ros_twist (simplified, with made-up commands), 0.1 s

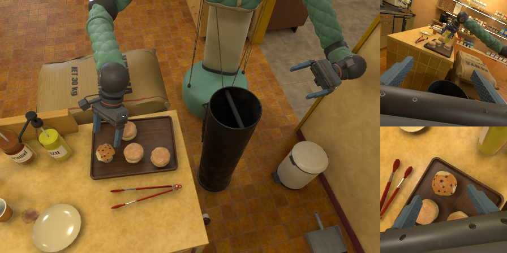R 1066 -256 991, 47 -11 -87, -38 -92 -9, 86. L 709 340 1057, 54 -84 -7, -83 -55 14, 110. Camera 1423 85 1744, -52 -10 -85, -25 97 4

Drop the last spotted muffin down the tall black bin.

right_twist: {linear: {x: 0.047, y: -0.011, z: -0.083}, angular: {x: 0.00, y: 0.00, z: 0.00}}
right_gripper: {position: 0.086}
left_twist: {linear: {x: 0.000, y: 0.000, z: 0.000}, angular: {x: 0.00, y: 0.00, z: 0.00}}
left_gripper: {position: 0.110}
